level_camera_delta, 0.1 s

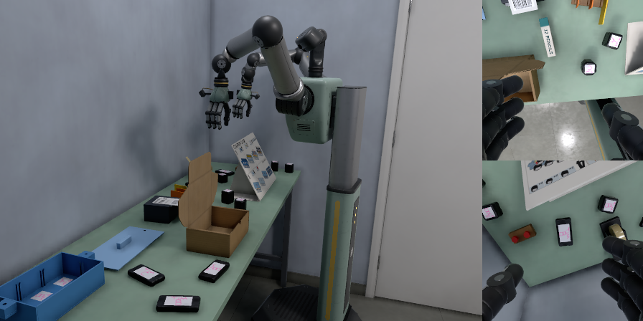R 18 250 2173, -9 99 4, -58 -2 -82, 77, tips 0 -48 145, 23 46 146, 0 46 146, -23 46 146. L -77 217 1553, 0 100 0, 45 0 89, 77, tips 0 49 145, 23 -46 147, 0 -46 147, -23 -46 147. Base. Camera 616, 1 23 97, 100 -3 0

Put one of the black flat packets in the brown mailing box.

R501499499500500500499t500500500i500500500m500500500r500500500 L501500499500500500501t500500500i500500500m500500500r500500500 B500500500
